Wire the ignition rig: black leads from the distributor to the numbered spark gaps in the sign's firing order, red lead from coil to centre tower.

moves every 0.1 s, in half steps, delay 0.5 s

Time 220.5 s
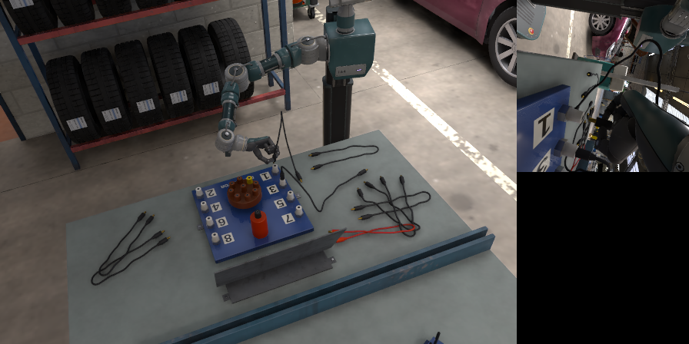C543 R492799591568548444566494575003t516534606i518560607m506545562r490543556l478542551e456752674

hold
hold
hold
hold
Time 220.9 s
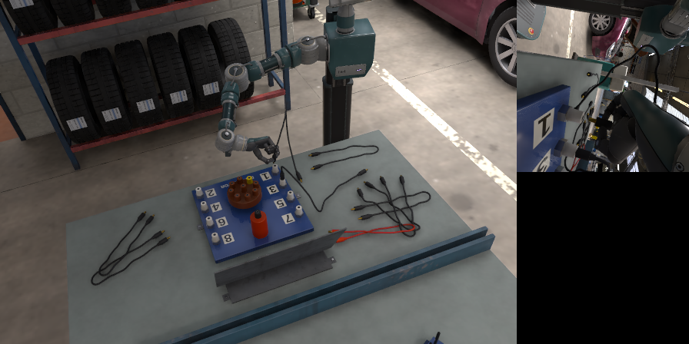C543 R492799591568547444566494575003t516534606i518560607m506545562r490543556l478542551e456752674

R502500501500500498500
R502504501499500494500
R502506501497500488500
R503508503497500486500
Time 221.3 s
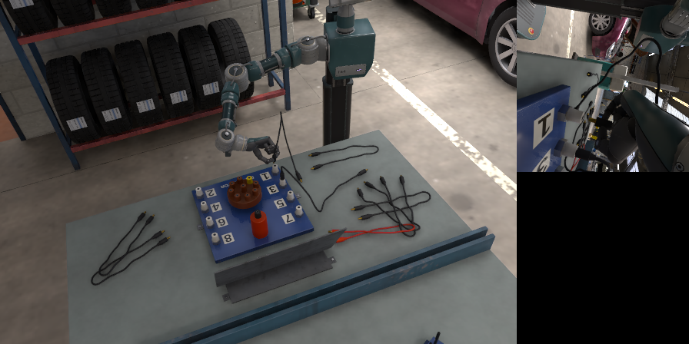C543 R492799591568547444566494575003t516534606i518560607m506545562r490543556l478542551e456752674

R503504503495500489500
R503502503496500493500
R502504501
R502508501
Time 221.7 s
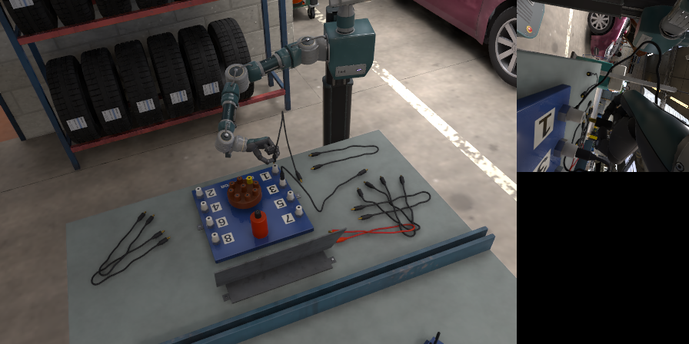C543 R492800591569545444566492575003t516534606i518560607m506545562r490543556l478542551e456753674

R502510501
R503510503
R503506503
hold
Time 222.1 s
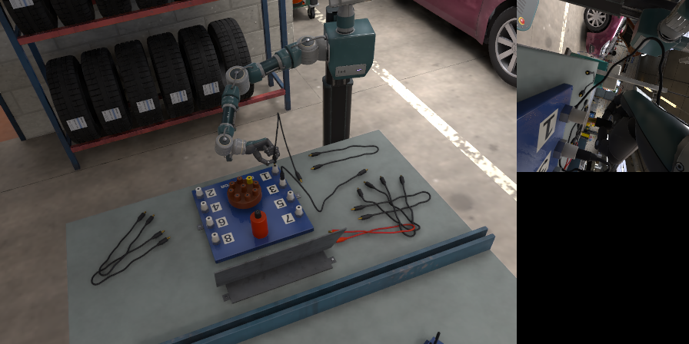C543 R492801591572539443565490575003t516534606i518560607m506545562r490543556l478542551e457755673

Rt503510496
Rt503509496
Rt503511495i502491495
Rt503512494i502489494m500500501
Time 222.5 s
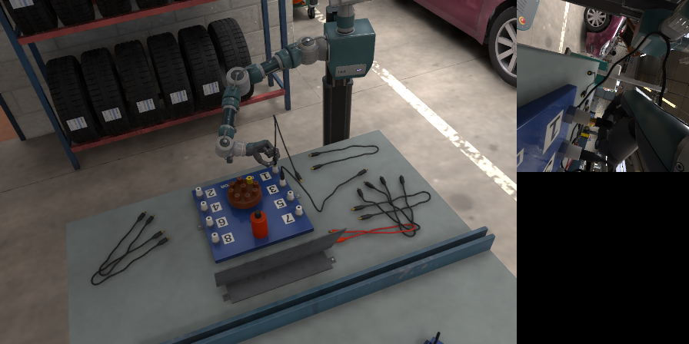C543 R492803591572538443565490575003t516534606i518560607m506545562r490543556l478542551e457756673

Rt503514493i502488493
Rt504515492i503487493
Rt504516491i503486492
Rt504518491i503484491
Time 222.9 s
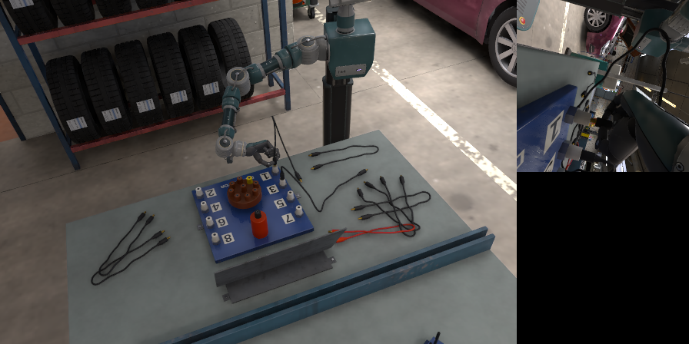C543 R492803591572539443565490575003t516534606i518560607m506545562r490543556l478542551e457756673

hold
R500504502t503516491i501485492
R500506502t504512494i502489495m500500499
R500512498t503509496i501492496l500500499
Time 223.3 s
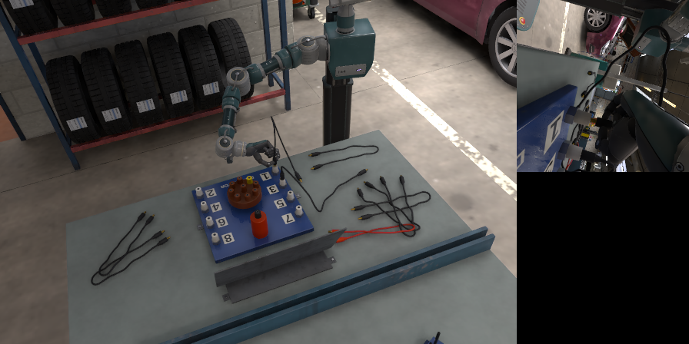C543 R492803591572539443565490575003t516535606i521560607m506545563r490543556l478542551e457756672

R497516495t504510495i500490495
R495520495t504512494i501488494
R496520499t504514493i503486493l501500500
R499520502t503515492i503484492
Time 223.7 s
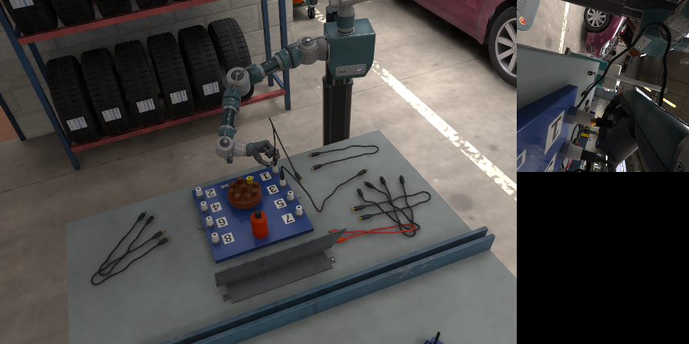C543 R492803591572538443565490575002t515535606i520560607m506545563r490543556l478542551e457756672

R502520501t504516491i503482490
R500522498
R499520494
R499518496
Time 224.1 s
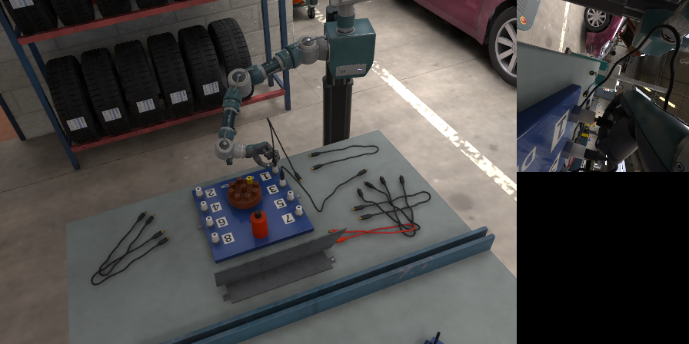C543 R491805591573538443565490575002t516536605i518561607m506545562r490544556l478542550e458757671

hold
hold
R500510498
hold
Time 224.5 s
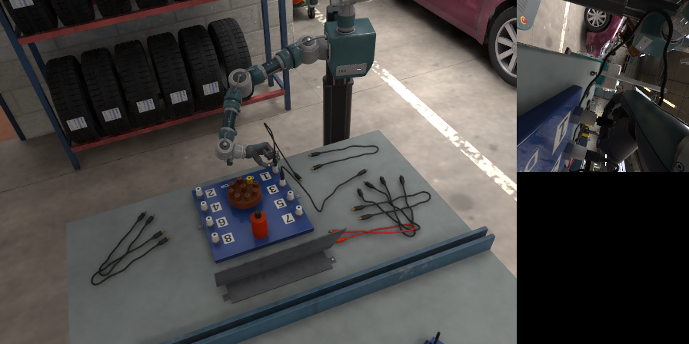C543 R492806591573538443565489575001t515537605i520561607m506545562r490544556l478542550e459758670

hold
hold
hold
R501504504
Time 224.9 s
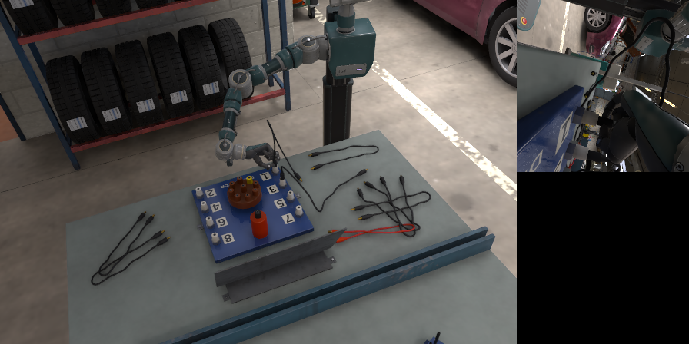C543 R492806591573538443565489575001t515537605i519562607m506545562r490544556l478542550e459758670

R504500507
R506498507
R506498507
hold
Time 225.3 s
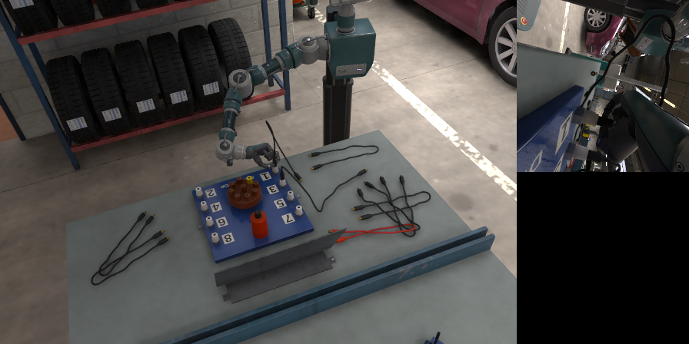C543 R492806591573538443565489575001t515537605i519562607m506545562r490544556l478542550e459758670

hold
hold
hold
R503502503i502484491m500500501l500500501
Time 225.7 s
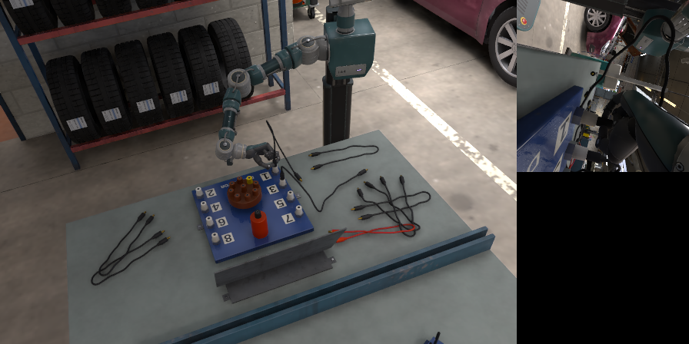C543 R492806591572539443565489575002t516536605i520561607m506545562r490544556l478542550e458757671

Rt503511494i501489494m500499503r500499502
Rt502501499i499499498m500499506r500498506l501498505
R503500503t502494500i499506500m500499510r500496507l501498506
R503500503t502493501i498507501m500499509r500498507l501498508
Rt502492502i499507501m500500503r500499505l500499506
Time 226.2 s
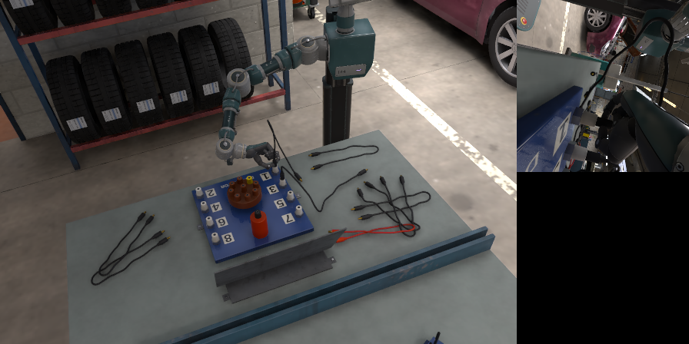C543 R492806591572539443565490575002t516535606i520560607m506545562r490544556l478542550e458757672

Rt500495501i499503500m500500503r500500502l500499504
Rt500499500i500501500m500500504r500500502l500500502
R504498501500500500500i500499500m500500504r500500501
Rm500501505l500500499
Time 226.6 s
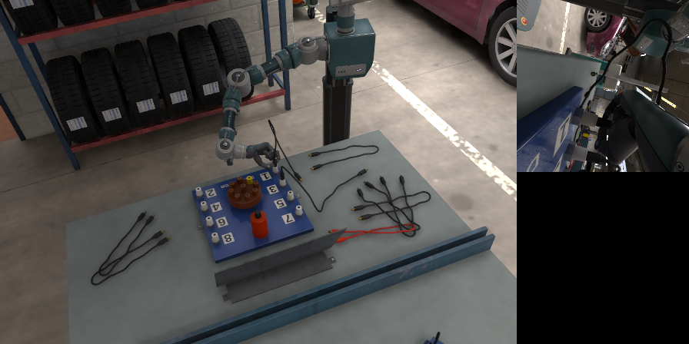C543 R492806591572539443565490575006t516532605i518563607m506544569r490540562l479540555e458757672

Rl500500499
Rm499502505
hold
Rm499502505
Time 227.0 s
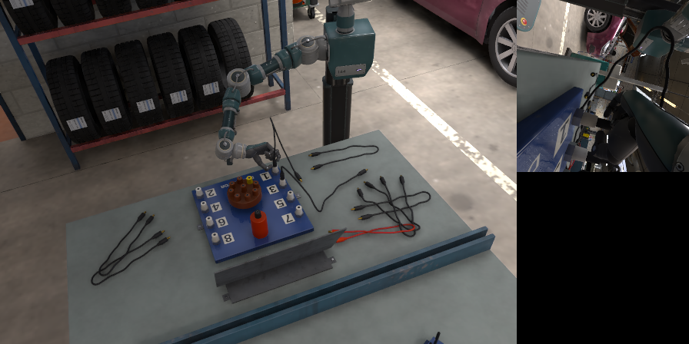C543 R491806592572539443565490575014t517526607i517568608m507543572r490540566l479539560e458757672

R509500502
Rm500502505
hold
hold
